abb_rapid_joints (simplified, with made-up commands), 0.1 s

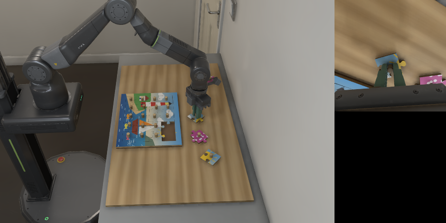R joints 5 61 59 0 60 -35, 691 -119 33, 0 0 -100, 50 -87 0, 12. Torso joints 506. Base. Camera 522 -1129 975, 3 74 -67, 100 -5 -1
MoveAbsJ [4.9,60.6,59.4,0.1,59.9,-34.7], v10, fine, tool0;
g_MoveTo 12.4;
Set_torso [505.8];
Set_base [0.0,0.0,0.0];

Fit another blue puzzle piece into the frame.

MoveAbsJ [4.9,59.2,59.3,0.1,61.4,-34.7], v60, fine, tool0;
g_MoveTo 0.4;
Set_base [0.0,-0.1,0.0];
